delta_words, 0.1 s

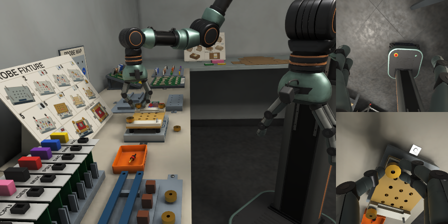R -127 265 825, 0 100 0, 93 0 36, 22, tips 0 -20 145, 12 19 146, -12 19 146. L 250 234 424, 0 100 0, -61 0 79, 126, tips 0 75 145, 12 -74 147, -12 -74 147. Base. Camera 348, -2 35 94, 100 5 0

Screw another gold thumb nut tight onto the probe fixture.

R away 1 tipaway 0 close 2t500501500i500501500m500501500 L right 0 tipaway 0 B500500500
